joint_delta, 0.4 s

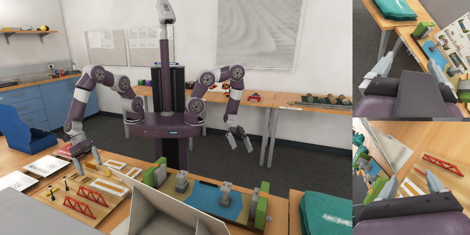R joints 27 30 22 100 -97 -51 -116, 521 -234 147, 54 58 -61, 45 -81 -37, 72. L joints 100 23 45 123 -82 -67 12, 221 443 108, 89 22 -41, 38 -86 36, 94. Torso joints 647. Base. Camera 1240 256 651, -93 -14 -35, -14 99 -3

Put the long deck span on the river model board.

R516533487476346391245500 L500499509492500500500500 T502 B500500500
